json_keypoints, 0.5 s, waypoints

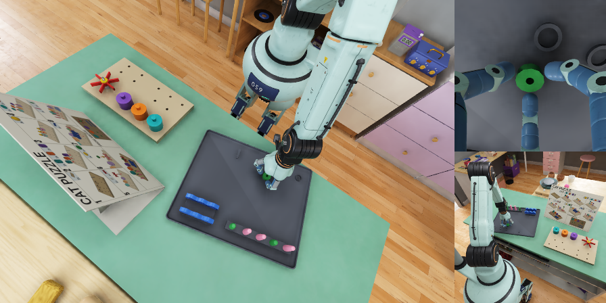R 376 222 26, 0 0 -100, -10 100 0, 35, tips 0 -26 146, 22 13 146, -22 12 146. Base. Camera 697 154 688, -41 -13 -90, -57 81 14
{"arm": {"points": [376.3, 222.1, 146.0, 379.1, 195.2, 26.0, 373.8, 249.5, 26.1], "thumb": [0.0, -26.0, 145.7], "index": [21.7, 12.5, 145.9], "middle": [-21.5, 12.4, 145.6]}, "base": [0.0, 0.0, 0.000]}

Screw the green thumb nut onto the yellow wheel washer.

{"arm": {"points": [376.1, 221.6, 142.0, 378.9, 196.7, 22.0, 374.0, 247.1, 22.1], "thumb": [0.0, -22.5, 145.8], "index": [18.2, 10.8, 145.8], "middle": [-18.9, 11.1, 145.5]}}
